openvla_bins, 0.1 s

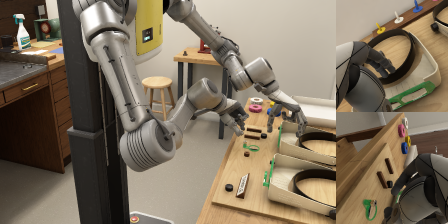R 261 68 1160, 60 79 10, 35 -38 86, 12, tips 16 31 122, 18 71 124, 7 47 80, -11 43 71. L 408 67 1171, -3 96 29, -96 -11 27, 78, tips 11 -4 134, 26 -98 136, 7 -98 135, -11 -43 71. Base. Camera 1466, 0 -91 -40

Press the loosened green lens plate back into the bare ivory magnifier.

128 128 128 128 128 128 30 128 128 128 128 128 128 128 128 128 128 128 128 129 128 127 129 128 128 191 128 128 128 128 128 128 128 128 128 128 128 128 128 128 128
